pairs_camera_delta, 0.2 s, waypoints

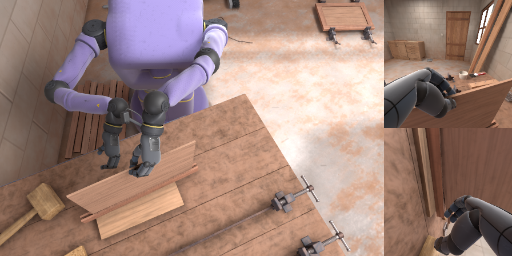R -322 113 992, -69 58 44, 44 81 -38, 45, tips 17 10 105, 26 70 106, 7 70 106. L -167 118 791, -59 62 52, -47 -79 41, 0, tips 17 -31 105, 26 -46 106, 7 -46 106. Camera 1079, 1 -43 -90

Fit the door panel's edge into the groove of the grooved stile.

R: rotation rx=+0.0 ry=-0.1 rz=+0.1 grip=+1 thumb thumb_x=+0 thumb_y=+0 thumb_z=+0 index index_x=+0 index_y=+1 index_z=+0 | L: position x=-2 y=+2 z=+5 rotation rx=+0.5 ry=+0.7 rz=-0.2 thumb thumb_x=+6 thumb_y=-30 thumb_z=-15 index index_x=+0 index_y=+20 index_z=-13 middle middle_x=+0 middle_y=+11 middle_z=-6
